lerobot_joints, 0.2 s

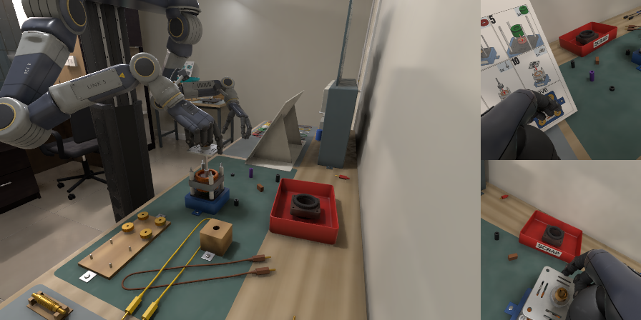R joints 57 36 -95 117 23 -73 45, 415 -52 977, -5 22 -97, 98 22 0, 49, tips 15 5 124, 15 92 126, 6 45 63, -10 42 56, -22 42 51. L joints 10 -26 48 113 63 -87 -43, 242 306 903, 1 -42 -91, -100 -2 0, 95, tips 15 8 124, 21 -101 126, 4 -102 125, -13 -102 121, -28 -100 105. Torso joints 685. Base. Camera 855 -502 1202, -53 75 -39, 81 59 2
{"right_j1.pos": 56.7, "right_j2.pos": 36.0, "right_j3.pos": -94.9, "right_j4.pos": 117.0, "right_j5.pos": 22.6, "right_j6.pos": -72.9, "right_j7.pos": 45.1, "right_grip.pos": 51, "right_thumb_x.pos": 14.7, "right_thumb_y.pos": 4.6, "right_thumb_z.pos": 124.4, "right_index_x.pos": 14.9, "right_index_y.pos": 91.8, "right_index_z.pos": 125.8, "right_middle_x.pos": 6.5, "right_middle_y.pos": 44.7, "right_middle_z.pos": 63.0, "right_ring_x.pos": -10.1, "right_ring_y.pos": 42.5, "right_ring_z.pos": 56.0, "right_little_x.pos": -21.9, "right_little_y.pos": 41.7, "right_little_z.pos": 50.7, "left_j1.pos": 9.7, "left_j2.pos": -26.2, "left_j3.pos": 48.0, "left_j4.pos": 112.8, "left_j5.pos": 62.6, "left_j6.pos": -87.0, "left_j7.pos": -42.9, "left_grip.pos": 99, "left_thumb_x.pos": 15.1, "left_thumb_y.pos": 8.3, "left_thumb_z.pos": 124.2, "left_index_x.pos": 20.6, "left_index_y.pos": -101.5, "left_index_z.pos": 125.5, "left_middle_x.pos": 3.5, "left_middle_y.pos": -102.2, "left_middle_z.pos": 125.2, "left_ring_x.pos": -13.0, "left_ring_y.pos": -102.2, "left_ring_z.pos": 121.5, "left_little_x.pos": -27.8, "left_little_y.pos": -100.0, "left_little_z.pos": 104.7, "t1.pos": 685.1, "forward.pos": 0.0, "left.pos": 0.0, "turn_left.pos": 0.0}

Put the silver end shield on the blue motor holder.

{"right_j1.pos": 58.6, "right_j2.pos": 34.8, "right_j3.pos": -97.5, "right_j4.pos": 115.9, "right_j5.pos": 21.2, "right_j6.pos": -70.8, "right_j7.pos": 44.5, "right_grip.pos": 35, "right_thumb_x.pos": 15.7, "right_thumb_y.pos": 26.3, "right_thumb_z.pos": 123.4, "right_index_x.pos": 16.1, "right_index_y.pos": 70.0, "right_index_z.pos": 125.8, "right_middle_x.pos": 6.5, "right_middle_y.pos": 44.3, "right_middle_z.pos": 63.0, "right_ring_x.pos": -10.2, "right_ring_y.pos": 42.7, "right_ring_z.pos": 55.9, "right_little_x.pos": -21.5, "right_little_y.pos": 41.7, "right_little_z.pos": 50.6, "left_j1.pos": 9.7, "left_j2.pos": -26.1, "left_j3.pos": 48.0, "left_j4.pos": 112.8, "left_j5.pos": 62.6, "left_j6.pos": -87.1, "left_j7.pos": -42.9, "left_grip.pos": 99, "left_thumb_x.pos": 15.1, "left_thumb_y.pos": 8.1, "left_thumb_z.pos": 124.2, "left_index_x.pos": 20.6, "left_index_y.pos": -101.4, "left_index_z.pos": 125.5, "left_middle_x.pos": 3.5, "left_middle_y.pos": -102.4, "left_middle_z.pos": 125.2, "left_ring_x.pos": -13.0, "left_ring_y.pos": -102.4, "left_ring_z.pos": 121.4, "left_little_x.pos": -28.1, "left_little_y.pos": -101.0, "left_little_z.pos": 104.4, "t1.pos": 685.1, "forward.pos": 0.1, "left.pos": -0.1, "turn_left.pos": 0.0}
